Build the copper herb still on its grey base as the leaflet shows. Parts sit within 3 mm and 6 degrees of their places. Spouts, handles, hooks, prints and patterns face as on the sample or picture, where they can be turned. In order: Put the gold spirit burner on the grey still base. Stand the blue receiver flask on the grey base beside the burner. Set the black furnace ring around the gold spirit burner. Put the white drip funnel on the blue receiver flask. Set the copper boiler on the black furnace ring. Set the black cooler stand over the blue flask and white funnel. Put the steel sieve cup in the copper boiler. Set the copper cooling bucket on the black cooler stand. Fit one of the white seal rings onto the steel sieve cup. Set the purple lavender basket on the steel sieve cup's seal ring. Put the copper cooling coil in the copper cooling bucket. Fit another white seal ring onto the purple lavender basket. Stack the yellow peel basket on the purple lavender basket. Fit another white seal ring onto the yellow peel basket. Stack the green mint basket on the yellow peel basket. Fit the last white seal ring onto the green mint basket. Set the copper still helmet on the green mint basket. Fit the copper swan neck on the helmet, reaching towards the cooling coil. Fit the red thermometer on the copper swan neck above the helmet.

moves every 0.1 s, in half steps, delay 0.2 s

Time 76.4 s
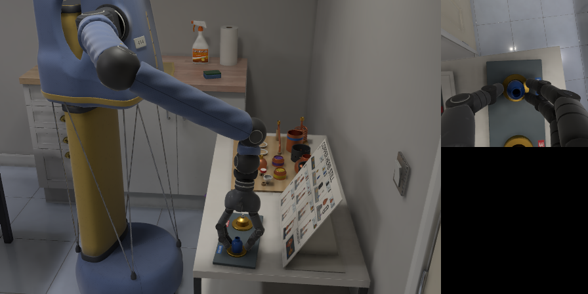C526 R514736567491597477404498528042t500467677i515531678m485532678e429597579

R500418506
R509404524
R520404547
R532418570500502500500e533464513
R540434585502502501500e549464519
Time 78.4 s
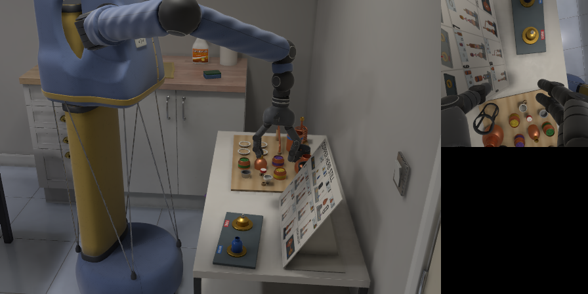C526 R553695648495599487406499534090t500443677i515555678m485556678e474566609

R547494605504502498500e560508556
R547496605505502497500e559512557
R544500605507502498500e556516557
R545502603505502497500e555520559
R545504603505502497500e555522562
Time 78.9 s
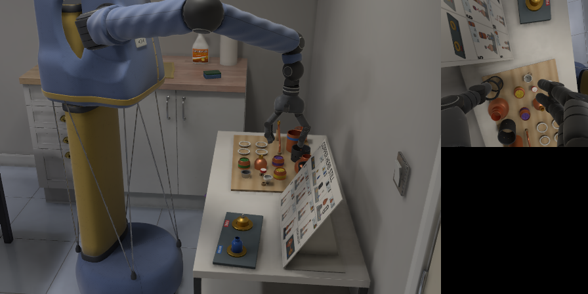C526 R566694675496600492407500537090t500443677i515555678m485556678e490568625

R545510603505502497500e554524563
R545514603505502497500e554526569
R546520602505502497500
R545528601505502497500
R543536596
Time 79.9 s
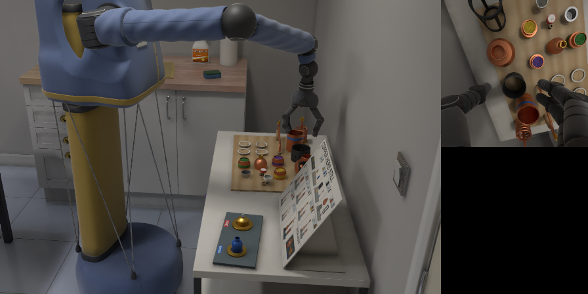C526 R590711726498600499408499540090t500443677i515555678m485556678e516587662

R502540507
R499518502
R499504502
hold
hold
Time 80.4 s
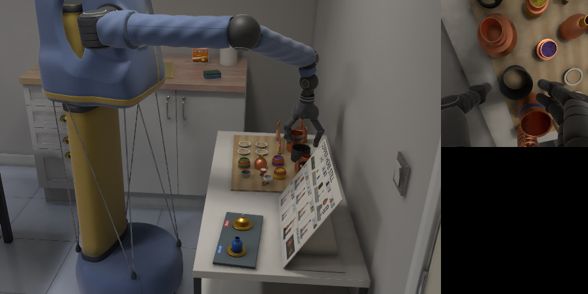C526 R592723729499600499408499540090t500443677i515555678m485556678e518593666

hold
hold
R497498503
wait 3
R497508503501500498500
R496520502
R496532502
R499536502
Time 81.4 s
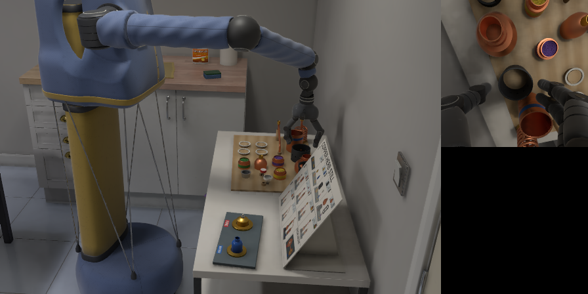C526 R591725730500600500408500540090t500443677i515555678m485556678e518594665

R497528503
R497516503
hold
hold
hold
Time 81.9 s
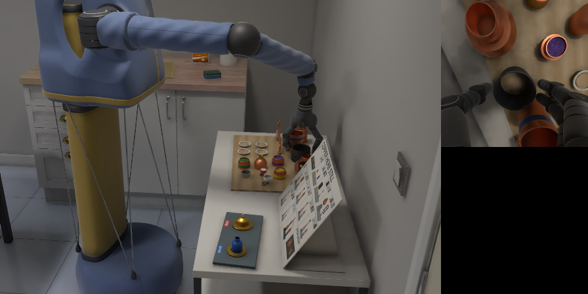C526 R591732730500600500408500540090t500443677i515555678m485556678e518599665

R500498503t500505500i500495500m500495500
hold
Rt500505500i500495500m500495500
Rt500505500i500495500m500495500
Rt500505500i500495500m500495500
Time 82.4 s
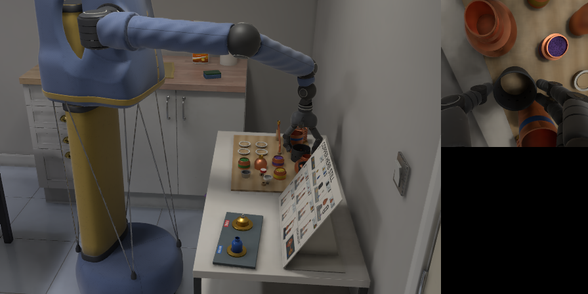C526 R591732730500600500408500540081t500447677i515551678m485551678e518599666

Rt500505500i500495500m500495500
Rt500499500i500500499m500499500
Rt500506499i500495499m500495499
Rt500514498i500490499m500490499
Rt500520497i500485499m500486498
R499496502
Rt500520497i500485498m500485498
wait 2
R499486502
R499472502
R496446499500502500500
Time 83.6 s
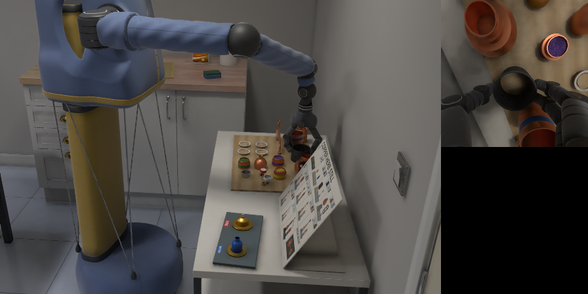C526 R591732730500600500408500540072t500452676i515547678m485547678e518599665

R492422493
R483408477500504500500
R475408459500506500500e476440455
R463426439499508502500
R454448422499508502500
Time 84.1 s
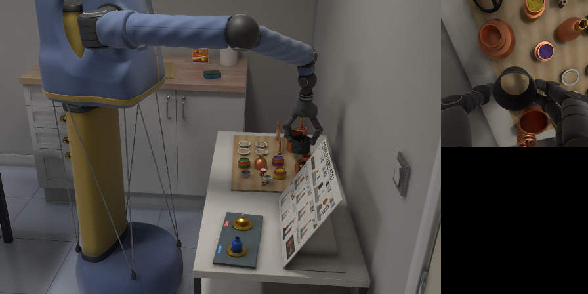C526 R589716726500600500409500542072t500452676i515547678m485547678e514586657

R449474413500510503500
R449490407502512501500
R447498406500512500500
R446500407499512502500e447496424
R446500410499512502500
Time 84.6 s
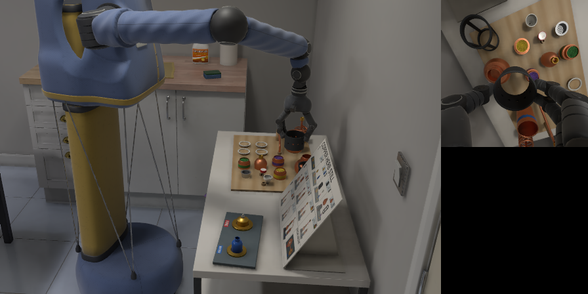C526 R577707704501600500414500550072t500452676i515547678m485547678e500582634

R446500410499512502500
R446500407499510502500
R447500406502510501500e436504433
R446500407502512501500e432504432
R446500407499512502500e432502438
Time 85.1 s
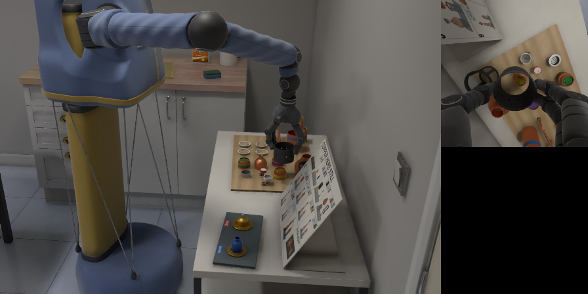C526 R564708681500600500419500558072t500452676i515547678m485547678e487581618

R447498409497512500500e433502443
R447500409500512500500e427506444
R447498409500512500500
R446500407499512502500
R446500407499512502500
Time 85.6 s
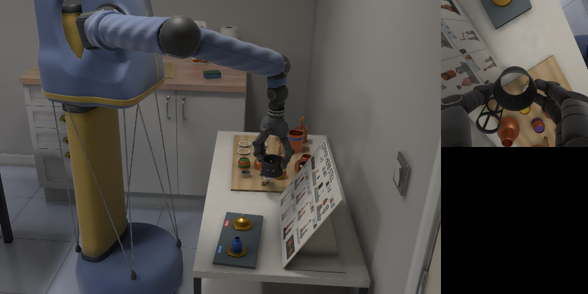C526 R548710653500600500426500568072t500452676i515547678m485547678e463581597

R447500409500512500500e426510457
R447500409500512500500e422506458
R447498409499510502500e424504462
R446500407499508502500e426510467
R449504407497508500500e430512471
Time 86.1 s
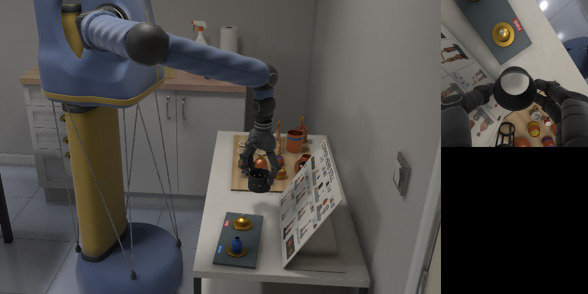C526 R534711628500600501434499575072t500452676i515547678m485547678e442583585

R449516413e433518473
R454526422500504500500e446522479
R470538452500502500500e471526488
R489544482e500526497
R497542500e510522501
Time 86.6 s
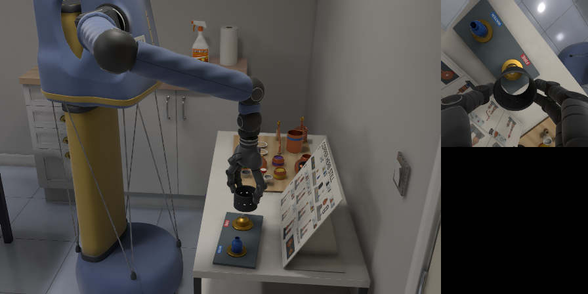C526 R521717604500600501438499579072t500452676i515547678m485547678e426587579

R499532504e511516502
R499518504
R500506503
R499500502
hold
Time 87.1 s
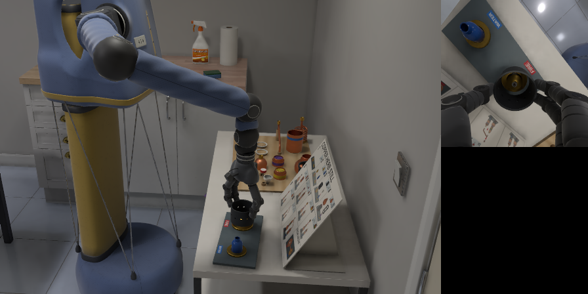C526 R520727603499600500438500579072t500452676i515547678m485547678e428591579

hold
hold
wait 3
R500500503500498500500
R500506503499496502500
R500510503
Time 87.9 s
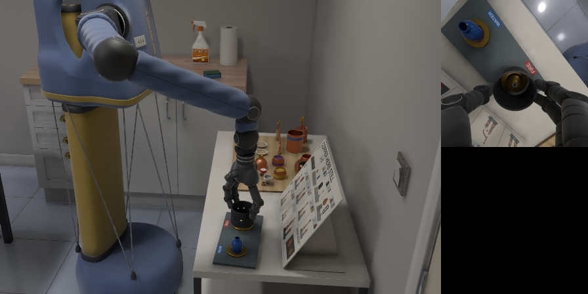C526 R520727603500600500438500578072t500452676i515547678m485547678e428591579

R499510504
R497508503
R497502503
R499498502
hold
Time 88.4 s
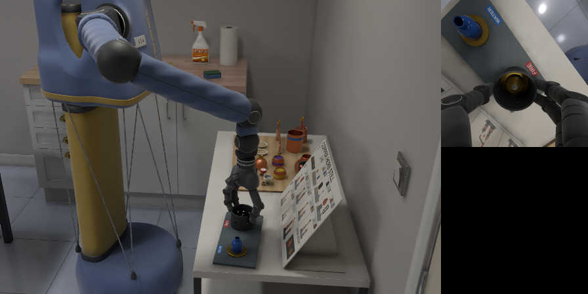C526 R520731603499600500437500577072t500452676i515547678m485547678e430593580

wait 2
R497498503t500510499i500492499m500492499
Rt500499500i500499500m500499500
Rt500499500i500502500m500502500
Rt500498500i500503500m500503500
R500498503t500497500i500504500m500504500
Rt500493500i500507500m500508500
Rm500506500
Ri500504500
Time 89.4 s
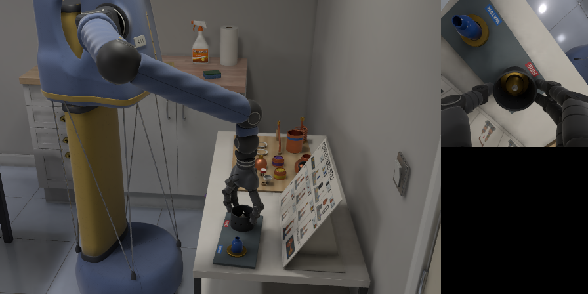C526 R520732603499600500437500577080t500448676i515551678m485550678e430593580

hold
hold
R499492502
R499482502
R497472503
R497462503
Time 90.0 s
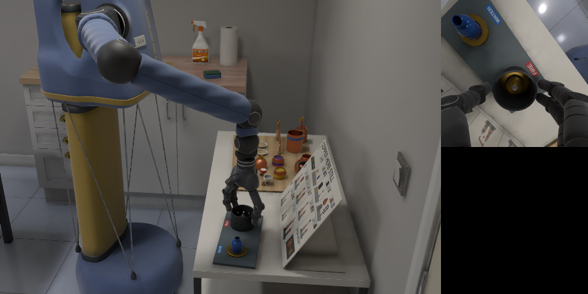C526 R520731603499600500437500577090t500443676i515556678m485555678e429593580

R500462503
R500474503
R499488502
hold
hold
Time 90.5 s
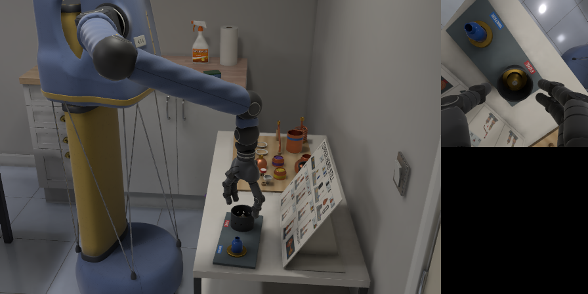C526 R520724603499600500437500577090t500443676i515556678m485555678e428590579

hold
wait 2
R501488508t500509500i500491500m500491500
R505480518t500512500i500488500m500488500e512490505
R514476542500496500500t500512500i500488500m500488500e522486508
R524478564500490500500t500512500i500488500m500488500e536488513
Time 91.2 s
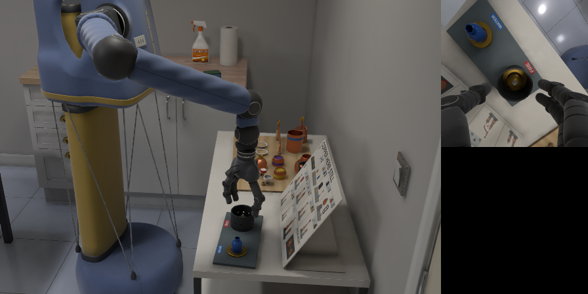C526 R520723604499600500437500577087t500444676i515554678m485554678e428590579

R531482583500482500500t500512500i500488500m500488500e552492519
R537486594500476500500t500503500i500498500m500499500e565496525
R538490600500472500500t500505499i500496499m500496499e570496529
R536494601500470500500t500503500i500497500m500497500e569496531
R536494601501468498500t500505500i500495500e572496536
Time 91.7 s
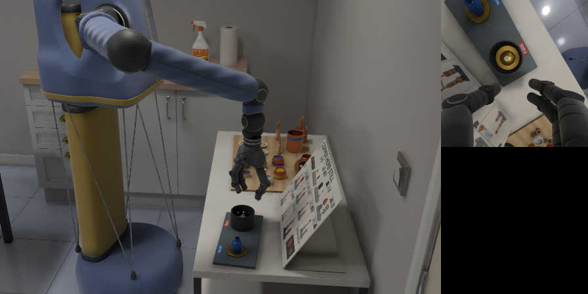C526 R529719623499600499426500567053t500461677i515538678m485538678e443586585

R536496601501468498500i500496500m500496500
R538498600500468500500t500505499i500496499m500496499
R538502600500470500500t500501500i500498500m500498500
R538506600501470498500t500505499i500496500m500496500e573504548
R536510598501470498500t500499501i500500501m500500501e573502553
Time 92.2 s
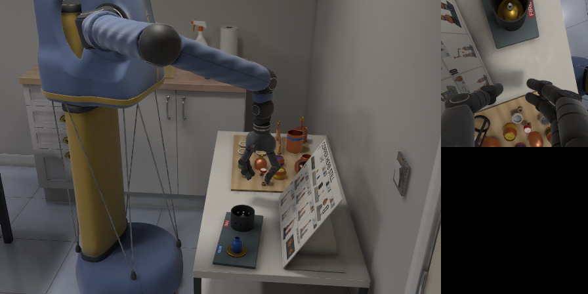C526 R539719649499600499410500543041t500468676i515532677m485532677e463585596

R536518593500472500500
R532526584500478500500
R523534562501486498500
R513536540501494498500t500499500
R504526520
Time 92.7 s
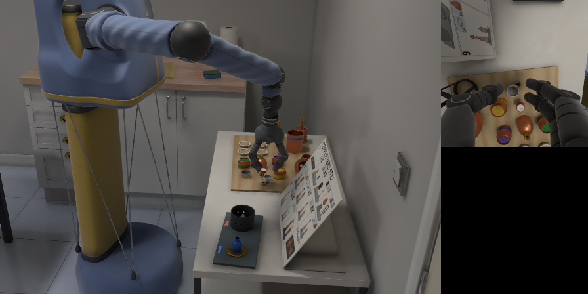C526 R549724673500600499402500520041t500468677i515531678m485531678e481588610

R501512508
hold
hold
hold
hold
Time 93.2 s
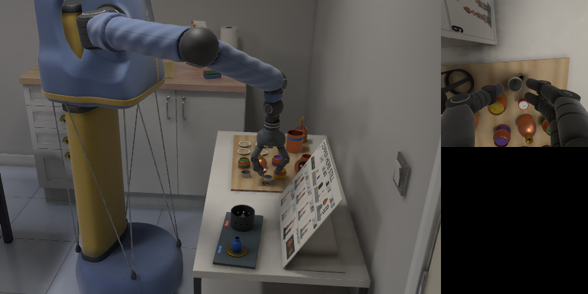C526 R550729676500600500402500519042t500467677i515531678m485531678e483591612

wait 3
R499506502
R499516502
R499526502
R499528502
R499520502e508514507
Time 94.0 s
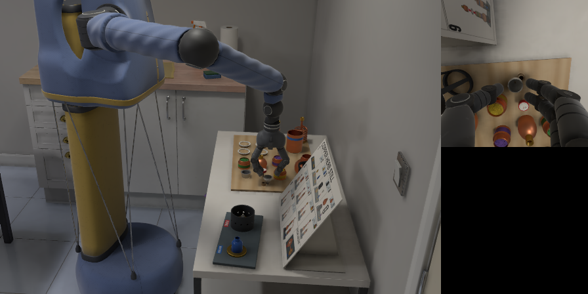C526 R550732676500600500402500519042t500467677i515531678m485531678e483593612

R497510503
hold
hold
hold
hold
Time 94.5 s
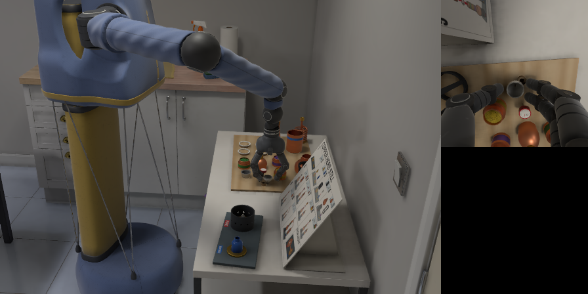C526 R550736676500600500402500519042t500467677i515531678m485531678e484595613

Rt500505500i500495500m500495500
hold
Rt500505500i500495500m500495500
Rt500505500i500495500m500495500
Rt500505500i500495500m500495500
Rt500505500i500495500m500495500
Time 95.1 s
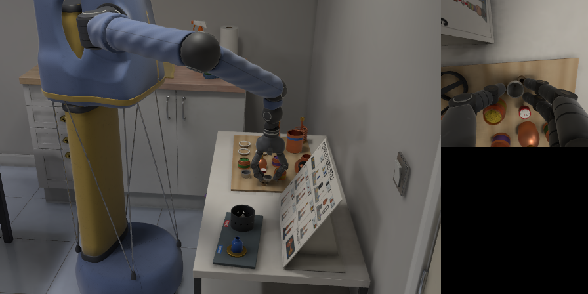C526 R550736676500600500402500519032t500472677i515527678m485527678e484595612

Rt500501500i500499500m500499500
Rt500504499i500497499m500497499
Rt500508497i500494498m500494498
Rt500511496i500492497m500492497
hold
Rt500510497i500491498m500492498
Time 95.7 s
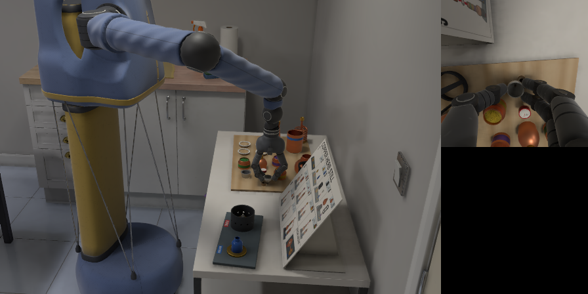C526 R550736676500600500402500519026t500475677i515524678m485523678e484595612

Ri500492498m500492498
hold
hold
R499486502
R499474502
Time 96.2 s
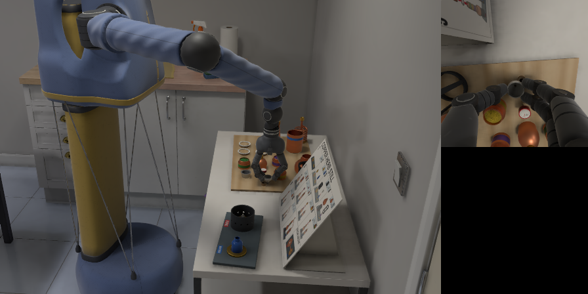C526 R550736676500600500402500519025t500475677i515523678m485523678e484595612

R498464499
R495456490
R486450464502504501500
R477452435502510501500e448474457
R469458411500518500500e433478446
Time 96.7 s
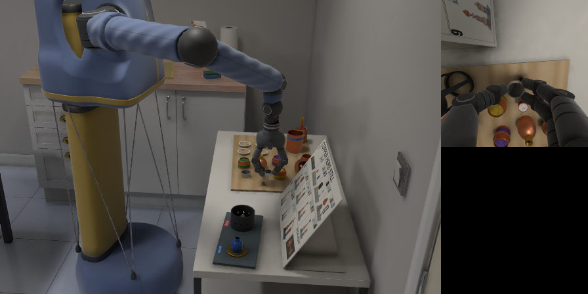C526 R549727673500600500402500520025t500475677i515523678m485523678e479589609

R467466402499526502500e428486445
R465474397499532502500e424494447
R466478396500534500500e422494450
R465482397500534500500
R463482396499534502500
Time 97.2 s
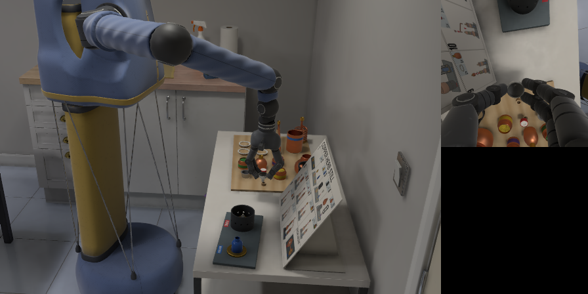C526 R540719646500600501410500543025t500475677i515523678m485523678e459585594

R465486395499536502500
R465488395497536500500e430506465
R463490396498534499500e431504469
R465488397498534499500e436508473
R465490395499536502500e439510476
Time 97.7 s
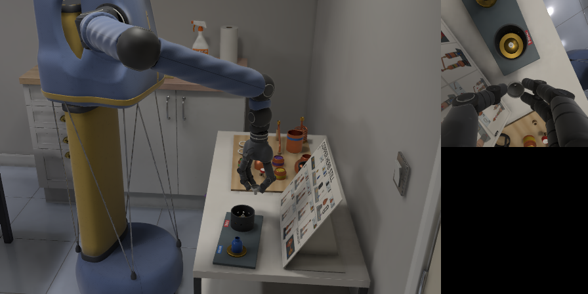C526 R531716618500600500428500570025t500475677i515523678m485523678e439585584

R465490395499536502500e443510480
R465492395498536499500e446512482
R465494395498534499500e448512484
R463496396497530500500e454512486
R465498400497524500500e464514490
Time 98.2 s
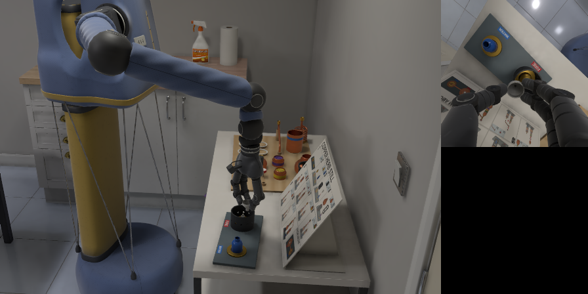C526 R521715589500600501455500589025t500475677i515523678m485523678e422587578

R472502417499516502500e474508493
R476506434500508500500e487508497
R484510457
R490516475497502500500
R495516490
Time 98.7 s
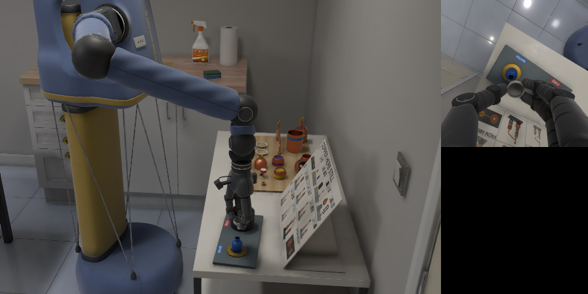C526 R514717568500600501467499594025t500475677i515523678m485523678e414589576

R498510499
R500502503
hold
R497496503
hold
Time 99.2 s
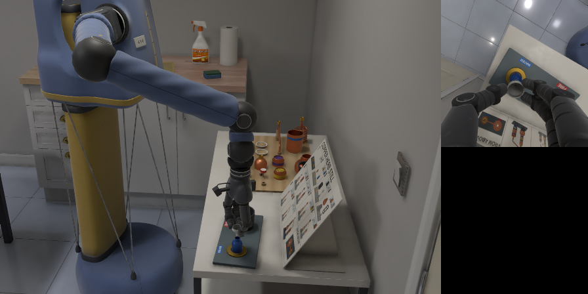C526 R514720566500600500467500595025t500475677i515523678m485523678e415590576

hold
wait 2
R499504504
R499512504501500498500
R497516503
R497516503
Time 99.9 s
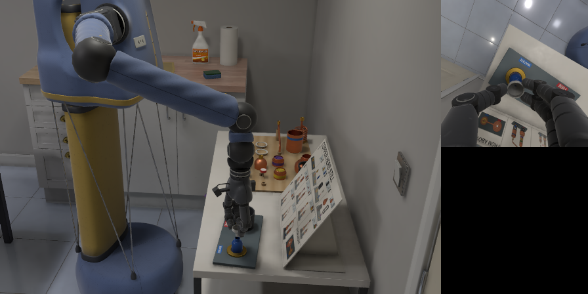C526 R514722567500600500467500595025t500475677i515523678m485523678e415591576

R500514503
R500508503
hold
hold
hold
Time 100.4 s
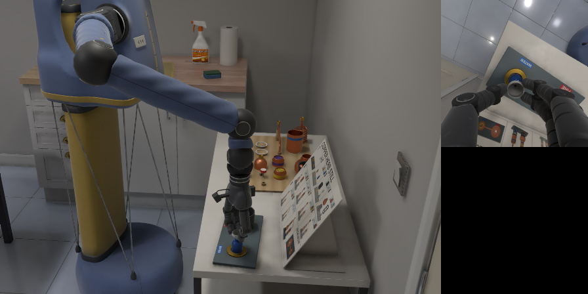C526 R514725567500600501467500595025t500476677i515523678m485523678e416593576

Rt500507498i500493498m500494498
Rt500503499i500498499m500498499
Rt500499500i500501500m500501500
Rt500498500i500502500m500502500
Rt500497500i500503500m500503500
Rt500496500i500504500m500504500
Rt500493500i500507500m500507500
Rt500495500
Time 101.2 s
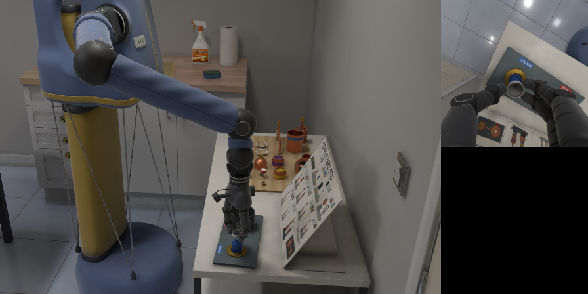C526 R514725567500600500467500595031t500472677i515526678m485526678e415593576

hold
Ri500501500
hold
hold
R499484502t500492500i500508500m500508500
R499470504t500491500m500509500
